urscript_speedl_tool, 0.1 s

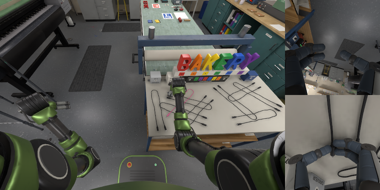R 236 750 538, -8 100 4, -34 1 -94, 3, tips 0 -11 127, 12 9 130, -12 10 130. L -482 586 320, 11 87 48, -98 19 -11, 31, tips 0 25 130, 12 -24 131, -12 -24 131. Base. Head 0 55. Camera 750, 0 82 57, 100 0 0

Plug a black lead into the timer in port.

speedl(in_tool([0.000, 0.000, 0.000, 0.00, 0.00, 0.00]), a=5) # right
rq_move(255) # right
set_thumb([0.000, 0.000, 0.000]) # right
set_index([0.000, 0.000, 0.000]) # right
set_middle([0.000, 0.000, 0.000]) # right
speedl(in_tool([0.000, 0.000, 0.000, 0.00, 0.00, 0.00]), a=5) # left
rq_move(191) # left
set_thumb([0.000, 0.000, 0.000]) # left
set_index([0.000, 0.000, 0.000]) # left
set_middle([0.000, 0.000, 0.000]) # left
set_base([0.000, 0.000, 0.00])
set_head([0.00, 0.00])
